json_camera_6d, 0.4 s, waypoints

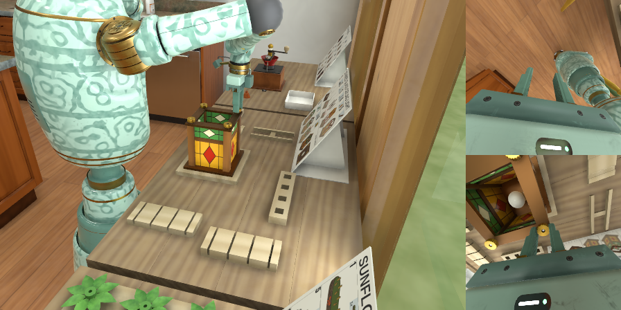R 17 -161 1184, -3 86 51, 35 -47 81, 23. L -405 -415 1507, -2 85 52, 43 48 -77, 42. Base. Camera 1468, 3 -86 -51
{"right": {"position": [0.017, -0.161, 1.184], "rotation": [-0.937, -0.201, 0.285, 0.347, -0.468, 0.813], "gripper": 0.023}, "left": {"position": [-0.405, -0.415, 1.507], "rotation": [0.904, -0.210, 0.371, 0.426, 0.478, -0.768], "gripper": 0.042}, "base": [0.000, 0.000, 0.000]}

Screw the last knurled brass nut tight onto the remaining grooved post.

{"right": {"position": [0.017, -0.162, 1.185], "rotation": [-0.937, -0.201, 0.285, 0.347, -0.468, 0.813], "gripper": 0.033}, "left": {"position": [-0.405, -0.415, 1.508], "rotation": [0.904, -0.210, 0.372, 0.426, 0.478, -0.768], "gripper": 0.042}, "base": [0.000, 0.000, 0.000]}
